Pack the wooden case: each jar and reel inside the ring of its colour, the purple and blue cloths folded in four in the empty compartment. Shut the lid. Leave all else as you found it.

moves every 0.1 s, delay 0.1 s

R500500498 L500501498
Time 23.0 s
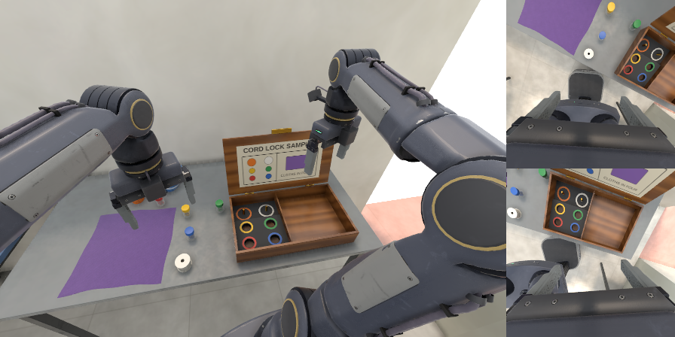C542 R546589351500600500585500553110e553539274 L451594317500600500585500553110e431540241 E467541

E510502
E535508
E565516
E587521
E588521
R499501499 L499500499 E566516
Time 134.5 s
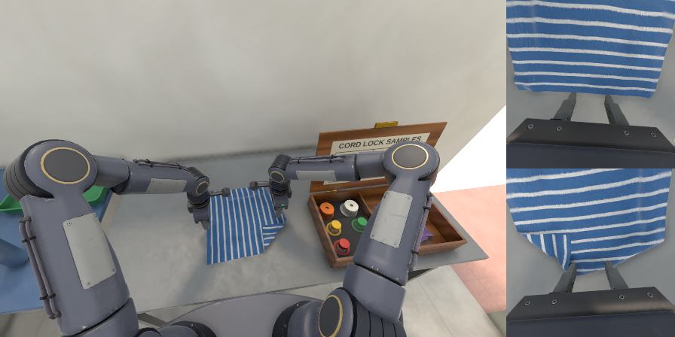C548 R521676355500600500487500599052e583584323 L455678344500600499513499401052e417565303 E492547

hold
R501502500 L500502499500499500500
R507509503500497501500 L502507500501497500500
R513517505500495501500 L504513500501495500500
R513524505500495501500 L505520500500496500500
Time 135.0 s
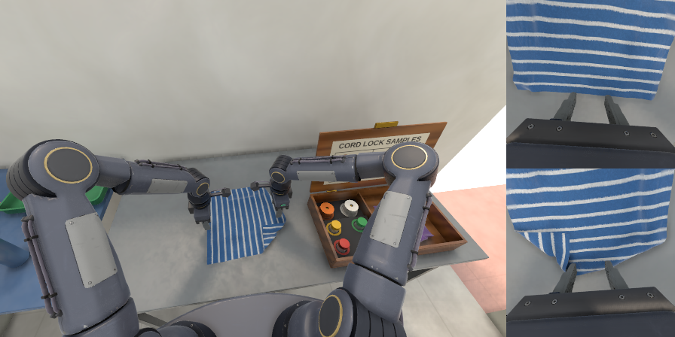C548 R522679356500600500485500599052e583584323 L456680344500600500516500401052e418565303 E492547

R508525503 L504522500500497500500
R503519501 L501517500
R501511500 L500511499
R500504499
Re501504501
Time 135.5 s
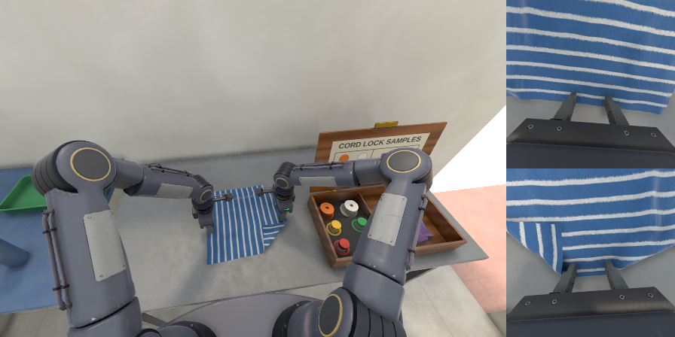C548 R525687358499600500481500598052e585590325 L457687344500600500519500402051e421570308 E492547

hold
R500503499500499500490 L500503499500500500490
R500503499500499500490 L500503499500500500490
R500503499500500500490 L500503499500500500490
hold
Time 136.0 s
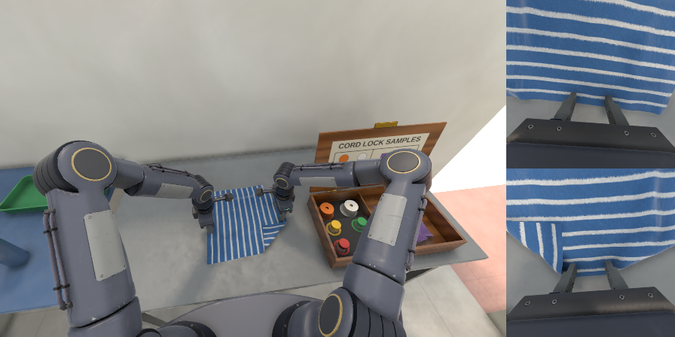C548 R525687358499600500481500598052e585591325 L457687345500600500519500402051e421570308 E492547

R500503499500500500490
hold
hold
R500503499500500500493 L500503499500500500490
hold
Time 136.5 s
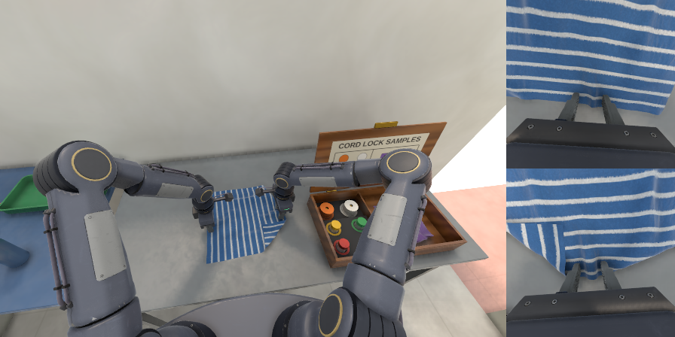C548 R525687358499600500481500598035e585591325 L457687345500600500519500402042e421570308 E492547

hold
hold
hold
R500503499500500500490 L499503499500500500490
R500503499500500500490 L499503499500500500490
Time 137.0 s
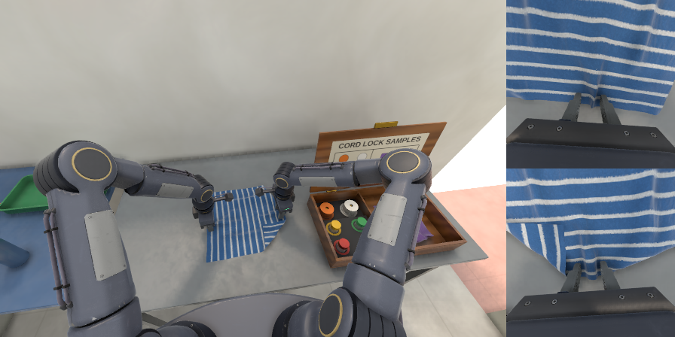C548 R525687358499600500481500598028e585591325 L457687345500600500519500402028e421570308 E492547

R500503499500500500492 L499503498500500500493
hold
hold
L499503499500500500504
hold
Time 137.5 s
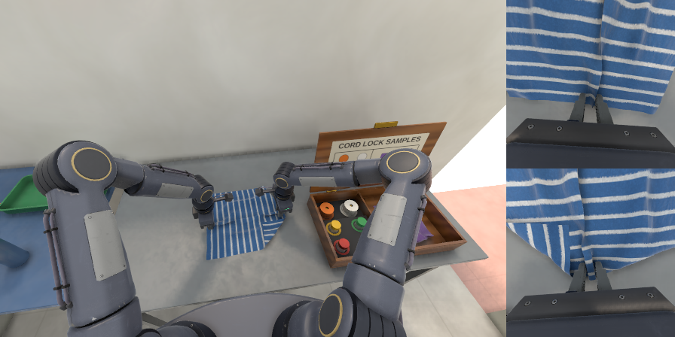C548 R525687358500600500481500598017e585591325 L457687345500600500519500402018e421570308 E492547

hold
R500503498500500500491 L499503499500500500491
R500503498500500500491 L500503499500500500491
R500503499500500500491 L499503499500500500491
R500503499500500500494
R500503499500500500495
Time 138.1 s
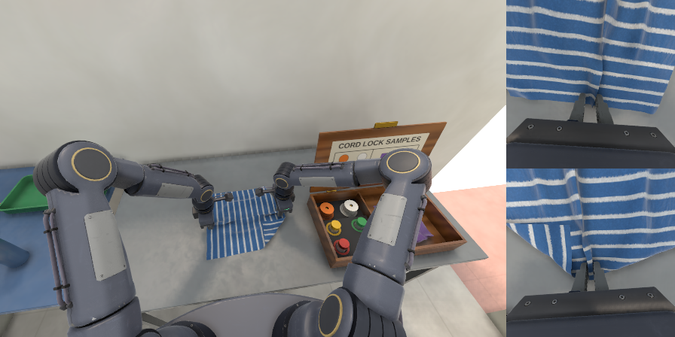C548 R525687358500600500481500598011e585591325 L457687345500600500519500402012e421570308 E492547

R500503499500500500495 L500503498500500500495
R500503499500500500495
R500503499500500500495
R500503499500500500495
hold
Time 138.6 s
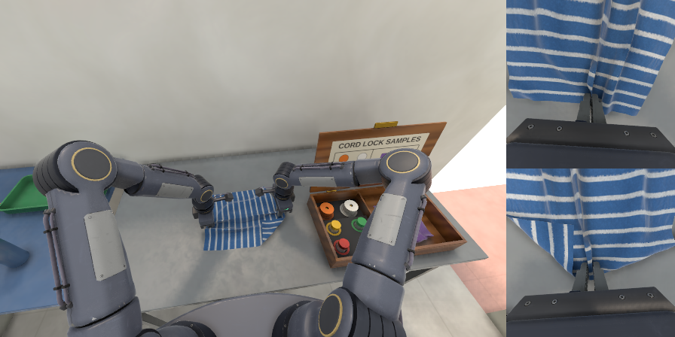C548 R525687358500600500481500598010e585591325 L457687345500600500519500402002e421570308 E492547

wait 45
R500502499 L499502499
R500501498 L499501499
R500500498 L500500499
R500499499 L500499498
hold
hold
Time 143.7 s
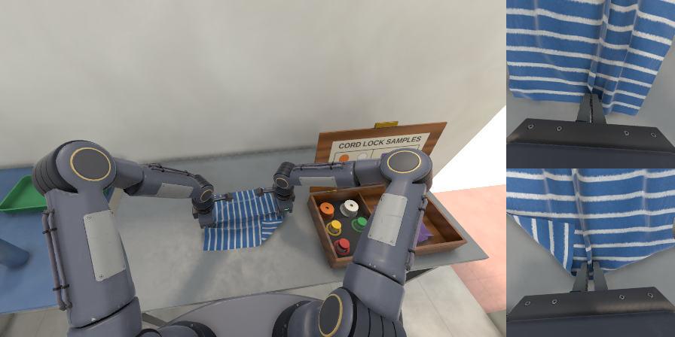C548 R525687358500600500481500598009e585590324 L457687344500600500519500402002e421569308 E492547

hold
hold
R500490493 L499490495
R500477487 L499478489500501500500
R499464480500501500500 L500464483
R499457476500502500500e507470479 L500457479500501500500e489472468
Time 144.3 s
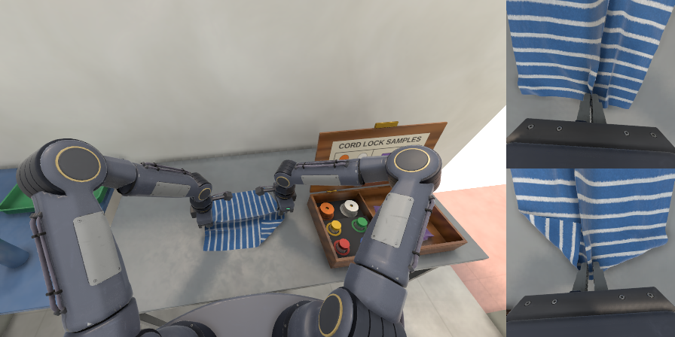C548 R525681354500600500481500598009e586586322 L457681341500600500518500402002e420566305 E492547

R500454471e508468474 L500453475500501500500
R500455468500501500500e507467471 L499455472500502500500
R499458465500502500500 L499458469500502500500
R500461463499502500500 L499461467500502500500
R500463461499502500500 L499463465500502500500
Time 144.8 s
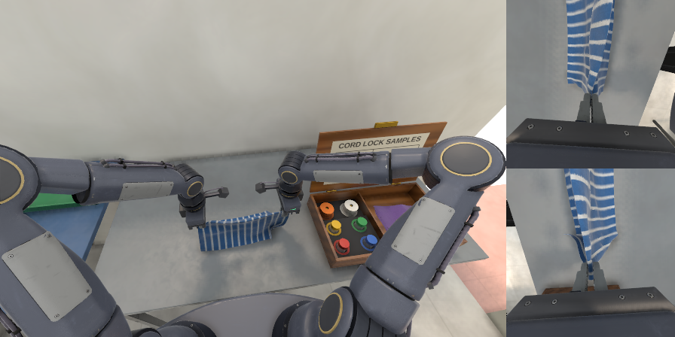C548 R525658339500600501484499599009e589569309 L456657328500600501516501401002e415551286 E492547

R500465461 L499465465
R500472467499501500500e500476466 L499473470499501500500
R500480475499501500500e500484474 L499481478499501500500
R500490487 L500490489
L500497496
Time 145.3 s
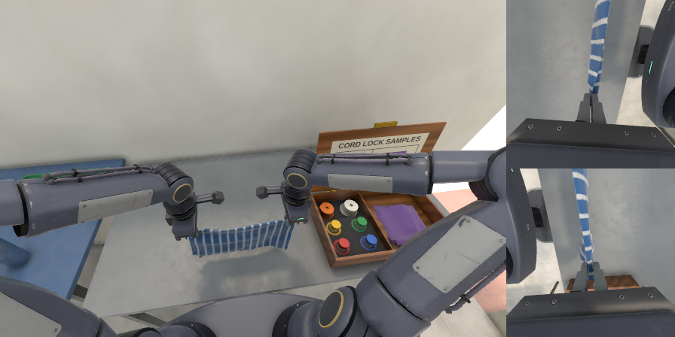C548 R525643324500600500486500599009e589555291 L456643314500600501514501401002e414542265 E492547

hold
hold
hold
hold
hold
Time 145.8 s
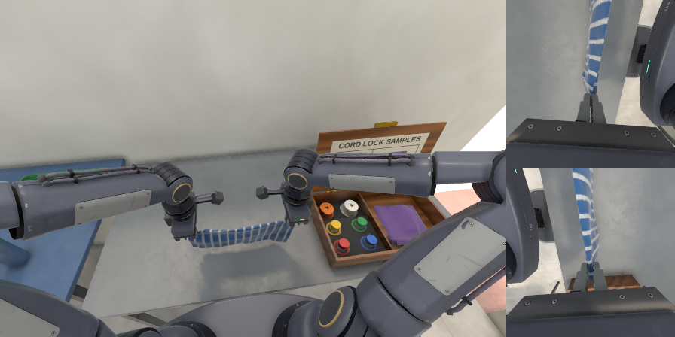C548 R525642323500600500486500599009e589555290 L456642314500600500514500401002e414542264 E492547

hold
hold
hold
hold
hold
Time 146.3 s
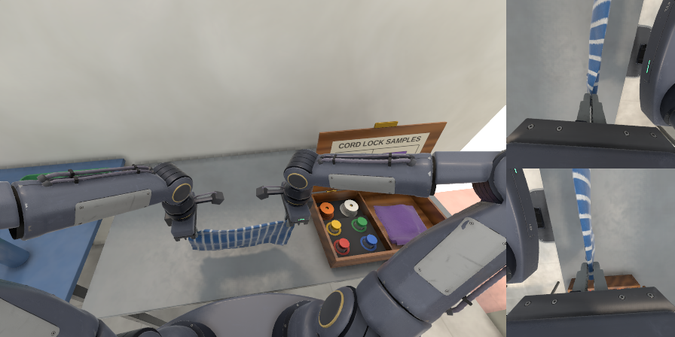C548 R525642323500600500486500599009e589555290 L456642314500600500514500401002e414542264 E492547

hold
hold
hold
hold
hold
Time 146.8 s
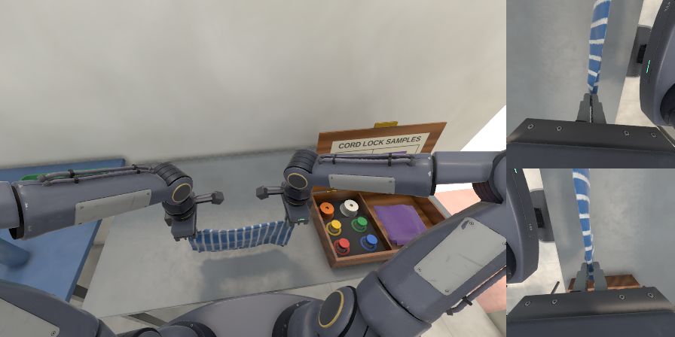C548 R525642323500600500486500599009e589555290 L456642314500600500514500401002e414542264 E492547

hold
hold
hold
hold
hold
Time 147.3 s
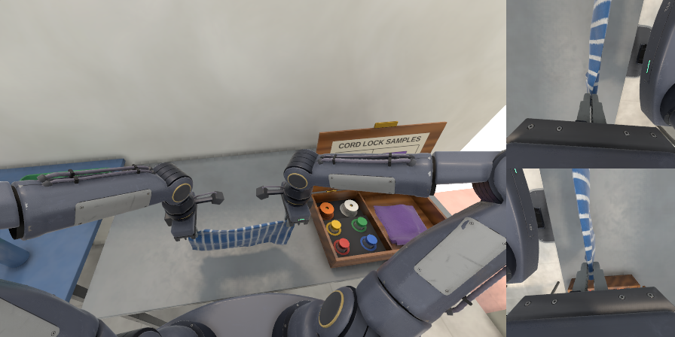C548 R525642323500600500486500599009e589555290 L456642314500600500514500401002e414542264 E492547

hold
R499502500 L500502500
R498509508 L499509507
R497518517 L497518517
R496528527 L496528528
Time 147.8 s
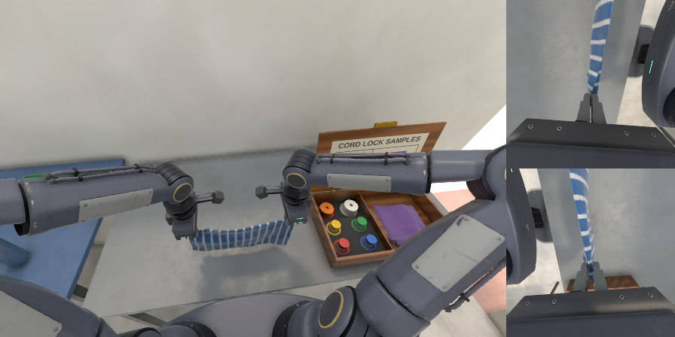C548 R524645326500600500487500599009e589556292 L456645317500600500513500401002e414542266 E492547

R495533534 L495533534
R494535537 L494536537
R494534537e493531536 L494535537
R495535537e493533533 L494535536
R495536536e491532530 L495535535
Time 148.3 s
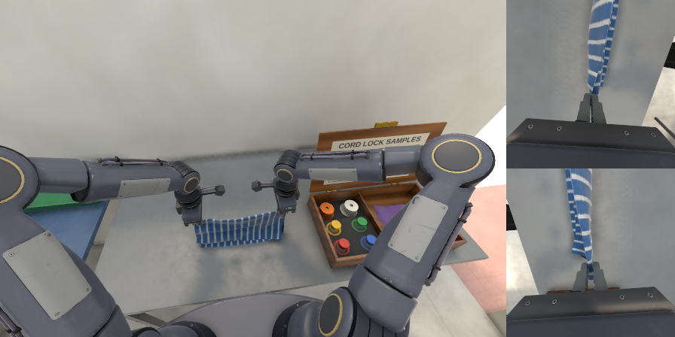C548 R522661343500600499486501599009e587570311 L453662334500600500514500401002e414552286 E492547

R495534532e490528525 L495533532
R495533530e490528523 L495533531
R496532529e490528520 L495533529
R496531529 L496532528
R496526524 L497527524
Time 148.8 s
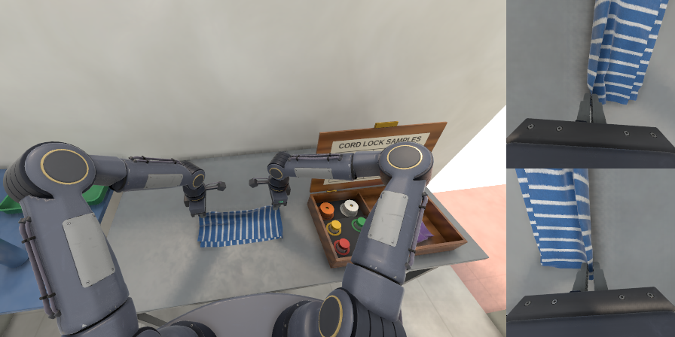C548 R520679360500600499486501599009e582585324 L451679351500600500514500401002e416566303 E492547

R497520517501500500510 L497520518501500500516
R499512509501500500509 L498512509
hold
R500500500
hold
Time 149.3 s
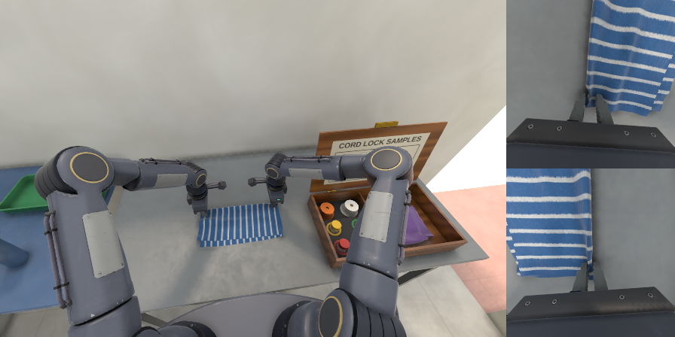C548 R519686366500600500486500599016e578593329 L450686357500600500514500401018e417575310 E492547

hold
R499501500 L500500501
R498501507 L499500508
R498499514 L498499514
R498490514 L498491514
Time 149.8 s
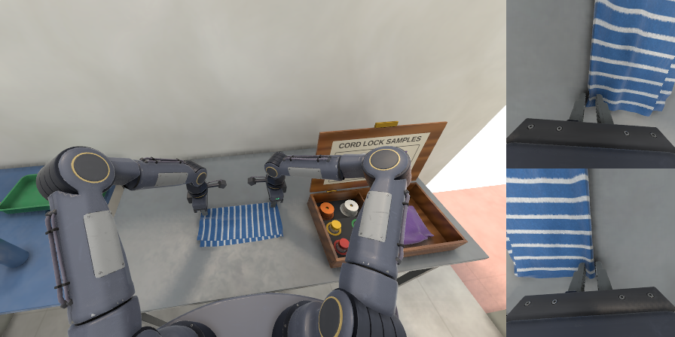C548 R518686369500600500486500599018e578593329 L450685360500600501513501401018e417575310 E492547

R499480509 L499480509
R499474504e500490497 L499475504
R500477501e502493497 L500478501
R500487500e501495498 L500487500
hold
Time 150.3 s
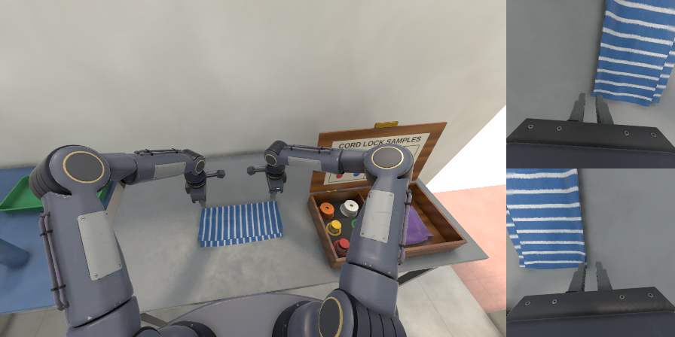C548 R518676373500600500486500599018e577591329 L449676364500600501514501401018e417573308 E492547

hold
hold
R495500499500494500538 L506500490500494500538
R490499499500487500500 L512499480500487500500
R485497499500480500500 L519497470500480500500
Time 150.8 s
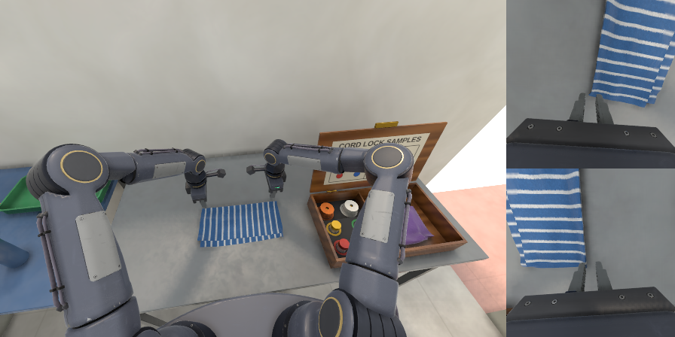C548 R517676373500600500481500598018e577590329 L451676361500600500519500402018e417572307 E492547

R482497499500475500500 L522497466500475500500
R481497499501474500500 L524497464500474500500
R481497499501473500500e489507506 L524497463500473500500e516482489
R482498498500474500500 L524498464500474499500
R481498497500473500500 L524498464500473499500
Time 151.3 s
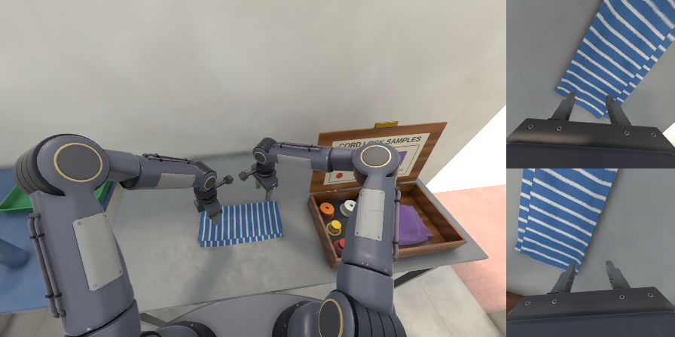C548 R508674373500600500441500581056e572592332 L462674344499600501559501419056e425561302 E492547

R482499497500473500500 L524499467500473500500
R482500495500473500500 L524500471500473500500
R480502493500474500500 L524502477499473500500
R478503490501474500500e489508505 L524504482499473500500
R479505487501474500500 L523506488500474500500
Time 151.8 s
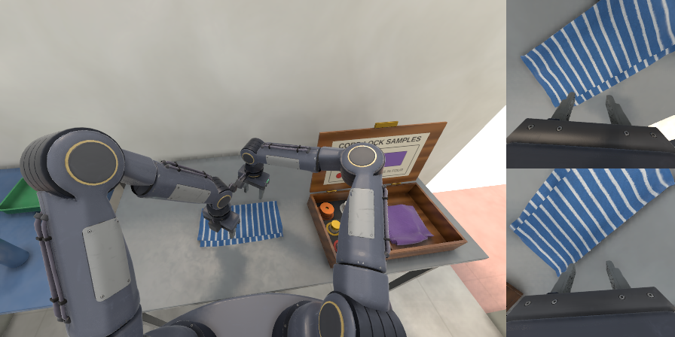C548 R498673371500600500411500545056e565595334 L474673330500600500589500455056e436554298 E492547

R480506484500474500500 L523507492500474500500
R479507483500474500500 L523508495500473499500
R480508483500474500500 L522509497500474499500
R482508484500477500500 L520508497500477500500
R486507486500482500500 L516506498500481500500
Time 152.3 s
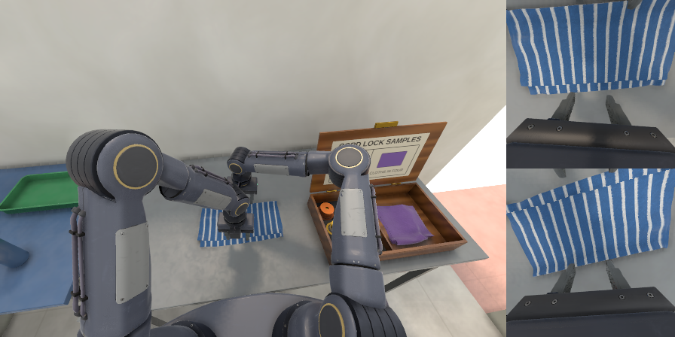C548 R487677363500600500400500500056e559598337 L486677327500600500600500500056e451554298 E492547

R492504492500489501500e496506502 L509504498501489500500
hold
R500501499500500500500 L500501499500500500500
hold
hold
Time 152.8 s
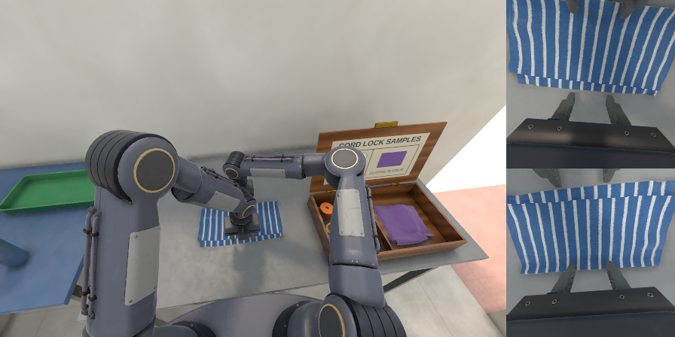C548 R485678361500600500401500487056e557600337 L489678326500600500599500513056e456555298 E492547

hold
hold
hold
L499501498
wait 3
R498507500500502500500 L497508503500502500500
R497515501501504500500 L494516507500504499500
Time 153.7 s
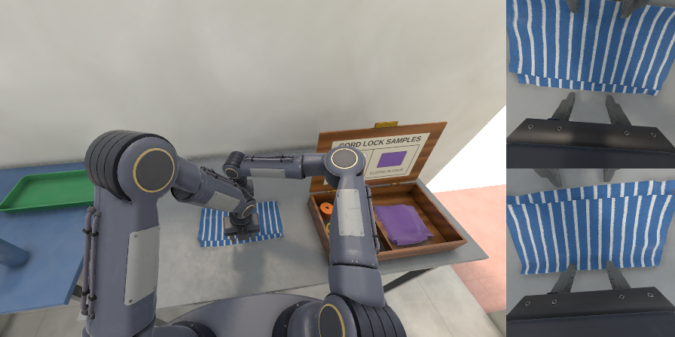C548 R485678361500600500401500487056e557600337 L489678326500600500599500513056e456555298 E492547

R497521502 L493521507
R499520501 L496519503
R500516499500501500500 L499514500
R500510499 L500509499
R500505500 L500505499
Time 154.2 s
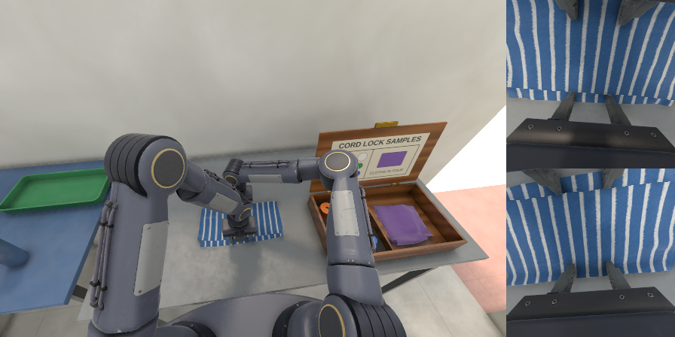C548 R484687361500600500400500491056e555604338 L487687329500600500600500510056e457560303 E492547

hold
L500503499500501500500
R500503499500500500490 L500503499500501500490
R500503499500500500490 L500503499500500500490
R501503499500500500490 L500503499500500500490
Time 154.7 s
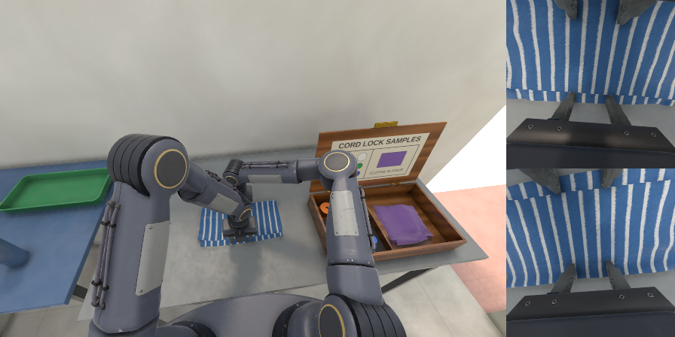C548 R484687362500600501400500491056e554604339 L487687329500600500600500509056e458561304 E492547

L500503499500500500490
R500503499500500500490 L500503498500500500490
R500503499499499500490
hold
R500502498500500500500 L499503498499500500500
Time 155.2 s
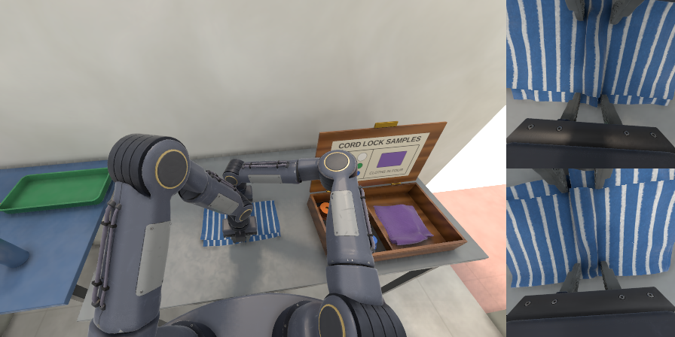C548 R484687362500600500400500491037e554604339 L487687329500600501600500509037e458561304 E492547

hold
R500503499500500500490 L500503498499500500490
R500503499500500500490 L500503498500500500490
R500503499500500500492 L500503498500500500490
L500503498500500500490
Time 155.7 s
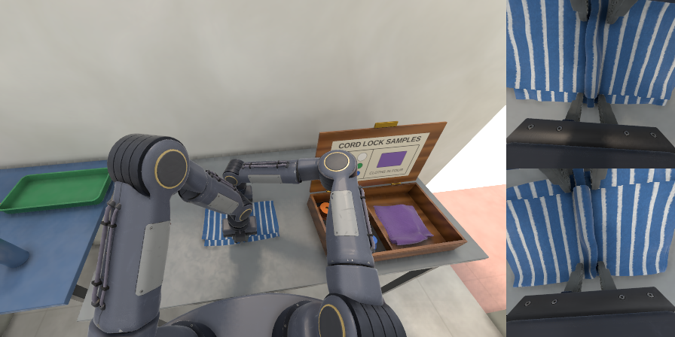C548 R484687362500600501400500491021e554604339 L487687329500600501600500509020e458561304 E492547

hold
hold
R500503499500500500490 L499503498499500500491
R500503499500500500490 L499503498499500500491
R501503499500500500495 L499503498499500500494
R501503499500500500495 L499503498500500500494
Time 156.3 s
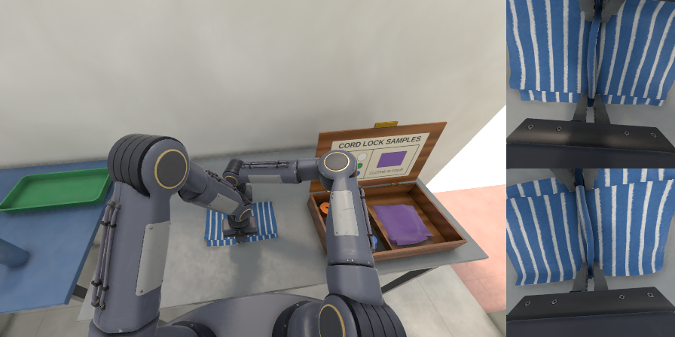C548 R484687362500600501400500491010e554604339 L487687329500600500600500509011e458561304 E492547

R501503499500500500495 L500503498500500500494
hold
hold
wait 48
R501502499 L499502498
R501500499 L499500498
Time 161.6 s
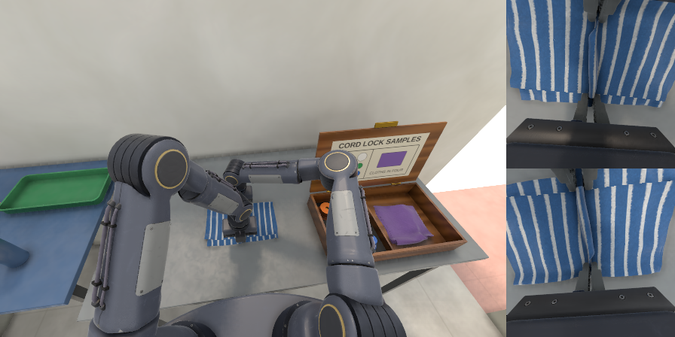C548 R484687362499600501400499491003e555604339 L487687329500600501600500509010e458561304 E492547

R500499499e502502500
R500499499 L500499499
hold
hold
hold
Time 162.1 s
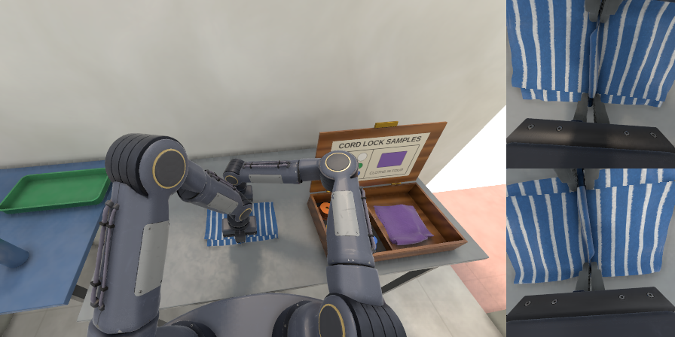C548 R484687361500600500400500491003e555605338 L487687329500600500600500509010e458560303 E492547

R500488498500501500500 L499488499500501500500
R501474498500502500500 L499475499500502500500
R502459498500503500500 L498460499500504500500
R503451498500505500500e506474493 L497451499500505500500
R505448498500505500500e509473491 L497446500500505500500
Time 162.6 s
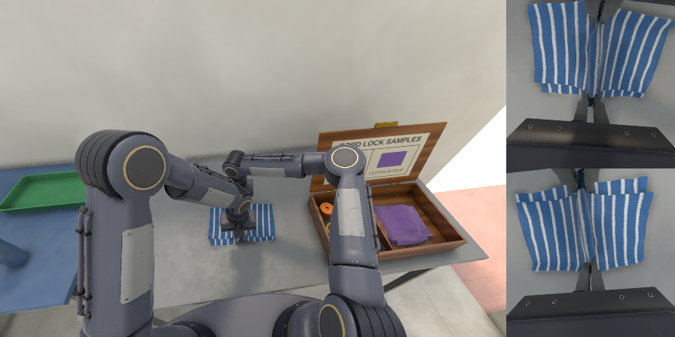C548 R485674361499600500400499495003e556598337 L487674329500600500600500505009e453555298 E492547

R509450497500506500500e510473490 L499447500500506500500
R514453495500510500500e513473488 L501452501500511500500
R518459494499516500500 L503460501500516500500
R522464493499521500500 L504466501500521501500
R526467492500524500500 L505469501500523501500
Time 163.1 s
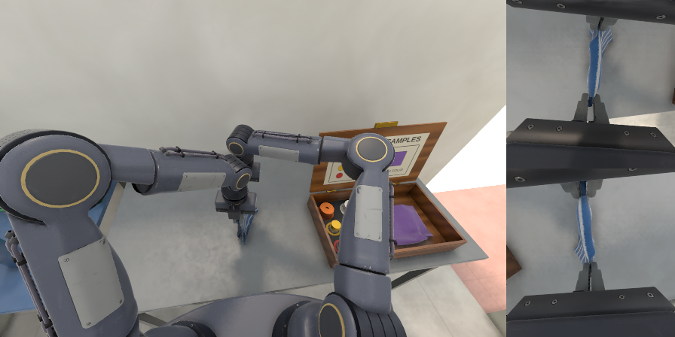C548 R491650359499600500401499514003e563585331 L487649330501600501599499486009e442545286 E492547

R529469491500525499500 L506470501500525500500
R532469490500525499500 L507470501500525500500
R532472490499525500500e524479476 L508473502500525500500
R533474491500525500500e524481474 L511476503500525500500
R536478493500525500500 L516479504500525500500
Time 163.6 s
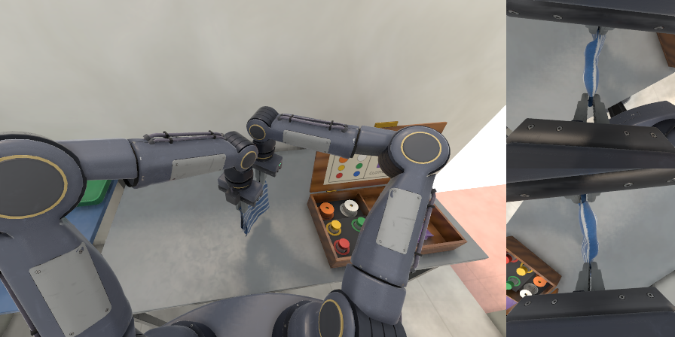C548 R507634355499600500417499555003e575571320 L490634331500600500583500445009e437543283 E492547

R538480493500523500500 L520482505501524501500
R544484494502521501500 L527484507503521502500
R550488495504518502500 L534486509504518502500
R554493496505516503500e527483452 L542491511505516502500
R554497498504515502500e522486454 L545496513505515502500
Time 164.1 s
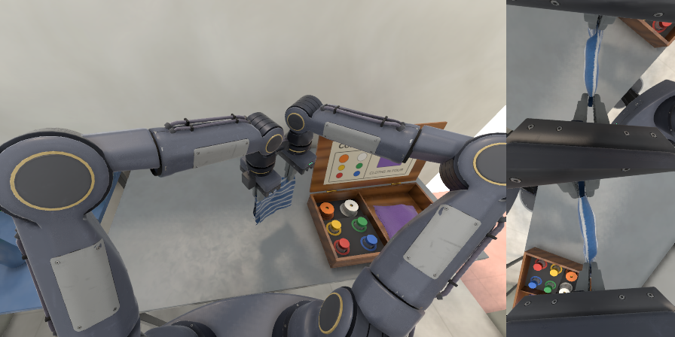C548 R529625352498600505443495582003e587560300 L504625335498600504557504418010e443545286 E492547

R555499499505515502500e515486454 L547499514505515502500
R554499498505515502500e509485455 L547499513506515502500
R554499497505515502500 L547499513506515502500
R556499498504516502500 L548499513506515502500
R555499498504515502500 L547500513505515502500
